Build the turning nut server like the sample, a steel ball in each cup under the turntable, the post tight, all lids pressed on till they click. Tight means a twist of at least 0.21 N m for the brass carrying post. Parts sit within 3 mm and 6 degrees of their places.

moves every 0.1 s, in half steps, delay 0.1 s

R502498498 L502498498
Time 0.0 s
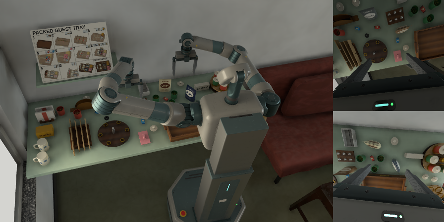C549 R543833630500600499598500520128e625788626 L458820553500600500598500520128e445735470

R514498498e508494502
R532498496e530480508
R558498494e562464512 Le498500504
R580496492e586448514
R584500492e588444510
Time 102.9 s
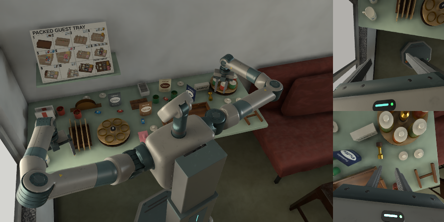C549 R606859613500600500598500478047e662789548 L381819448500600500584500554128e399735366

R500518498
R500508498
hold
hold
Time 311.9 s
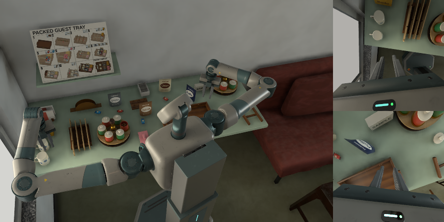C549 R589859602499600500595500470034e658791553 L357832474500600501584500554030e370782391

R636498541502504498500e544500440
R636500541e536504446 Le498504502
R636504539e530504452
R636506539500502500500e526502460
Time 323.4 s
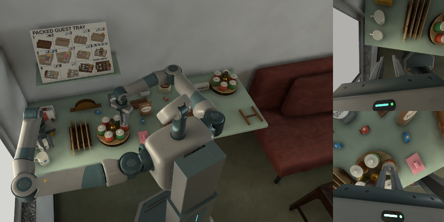C549 R447867545500600500589501454016e523796583 L357832473500600501584500554030e370782391

hold
hold
hold
hold
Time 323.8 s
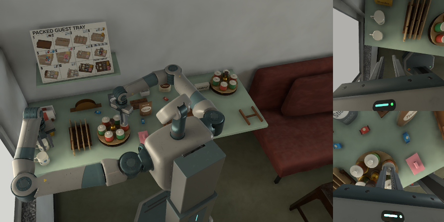C549 R447867545500600500589500454016e523795583 L357832474500600500584500554030e370782391

R502500500500500500515
R504500500500500500514
hold
hold
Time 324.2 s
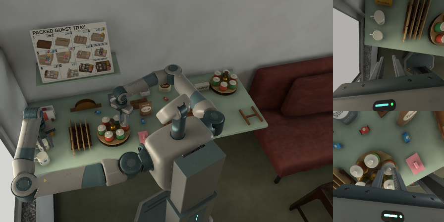C549 R447867545500600500589500454030e523795583 L357832473500600501584500554030e370782391

hold
hold
R502476498
R504448498
R506406492
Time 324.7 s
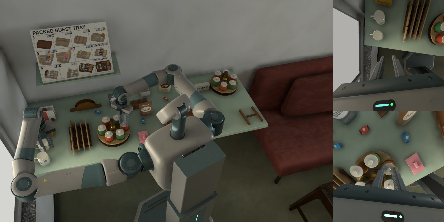C549 R447866545500600500589500454030e523794583 L357832474500600501584500554030e370782391

R514380480
R528374458
R542388440
R548422432
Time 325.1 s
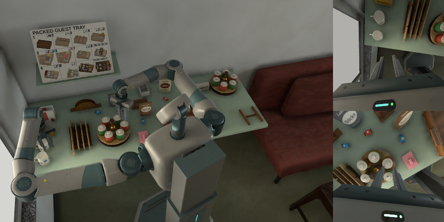C549 R449850542500600500589501454030e523785583 L357832474500600501584500554030e370782391

R544454438
R534480454
R522492472
R512498486
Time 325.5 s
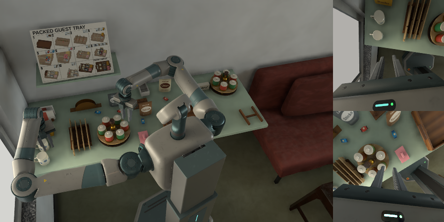C549 R456839531499600501589501454030e523778583 L357832473500600501584500554030e370782391

hold
hold
hold
hold
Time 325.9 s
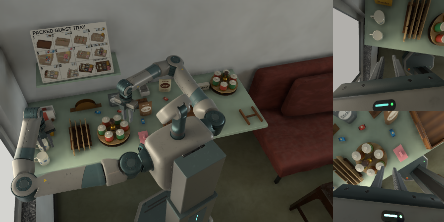C549 R457839530500600500589500454030e523778582 L357832474500600501584500554030e370782391

hold
hold
hold
hold
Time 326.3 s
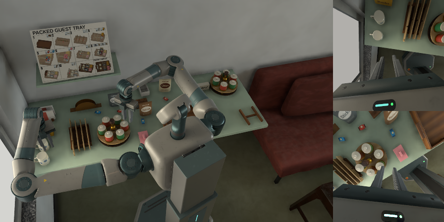C549 R457839530500600500589500454030e523778582 L357832473500600501584500554030e370782391

hold
hold
hold
hold
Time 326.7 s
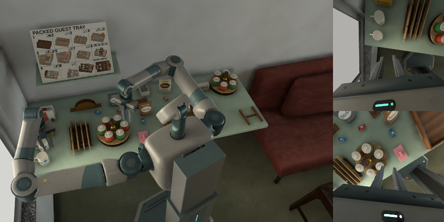C549 R457839530500600500589500454030e523778582 L357832473500600501584500554030e370782391

done
